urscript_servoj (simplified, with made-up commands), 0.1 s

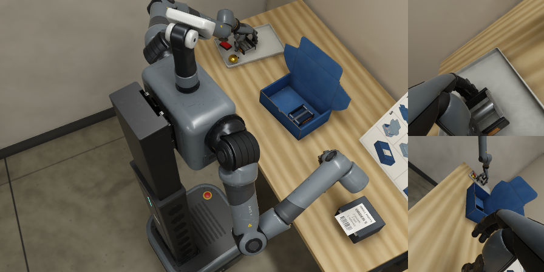R joints -17 29 20 131 73 -91 -60, 392 -321 952, 16 3 -99, 36 93 9, 50, tips 17 14 124, 27 80 125, 6 80 125, -16 80 121. L joints 45 73 -84 79 57 -14 44, 611 445 820, 0 -2 -100, -100 4 0, 87, tips 17 5 124, 28 -99 125, 6 -99 125, -13 -40 66. Torso joints 726. Base. Camera -283 -660 2219, 27 47 -84, 83 -55 -5
right: servoj([-0.3018, 0.5124, 0.3475, 2.2942, 1.2771, -1.5911, -1.0433])
right: rq_move(122)
right: set_thumb([0.017, 0.014, 0.124])
right: set_index([0.027, 0.080, 0.125])
right: set_middle([0.006, 0.080, 0.125])
right: set_ring([-0.016, 0.080, 0.121])
left: servoj([0.7920, 1.2709, -1.4733, 1.3863, 0.9899, -0.2465, 0.7616])
left: rq_move(23)
left: set_thumb([0.017, 0.005, 0.124])
left: set_index([0.028, -0.099, 0.125])
left: set_middle([0.006, -0.099, 0.125])
left: set_ring([-0.013, -0.040, 0.066])
set_torso([0.726])
set_base([0.000, 0.000, 0.0000])

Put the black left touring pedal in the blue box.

right: servoj([-0.3007, 0.5128, 0.3465, 2.2938, 1.2765, -1.5912, -1.0422])
right: rq_move(121)
right: set_thumb([0.017, 0.013, 0.124])
left: servoj([0.7925, 1.2695, -1.4766, 1.3844, 0.9935, -0.2469, 0.7588])
left: rq_move(30)
left: set_thumb([0.017, 0.002, 0.124])
left: set_index([0.028, -0.096, 0.125])
left: set_middle([0.006, -0.096, 0.125])
left: set_ring([-0.013, -0.040, 0.067])
set_base([0.000, 0.000, -0.0002])
